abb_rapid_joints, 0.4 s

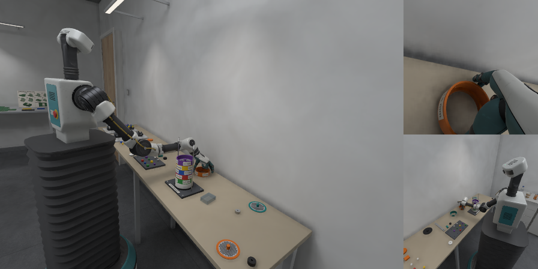R joints 32 13 55 -14 -59 45, 584 -426 26, 0 0 -100, 71 -71 0, 96, tips 15 -19 121, 22 115 120, 4 113 125, -10 40 66, -22 39 60. Torso joints 405. Base. Camera -402 -1137 609, 77 58 -26, 61 -79 7
MoveAbsJ [32.1,13.4,55.3,-14.3,-59.2,45.2], vmax, fine, tool0;
g_MoveTo 96.0;
Set_thumb [15.1,-18.6,120.6];
Set_index [22.3,114.7,120.4];
Set_middle [4.0,113.2,124.7];
Set_ring [-9.6,40.4,65.5];
Set_little [-21.6,38.8,59.9];
Set_torso [404.6];
Set_base [0.0,0.0,0.0];

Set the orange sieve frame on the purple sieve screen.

g_MoveTo 88.4;
Set_thumb [15.1,-12.0,123.8];
Set_index [23.3,101.7,125.4];
Set_middle [6.6,100.0,125.5];
Set_ring [-9.7,40.0,65.0];
Set_little [-21.5,38.8,60.1];
Set_base [-0.1,0.0,0.0];
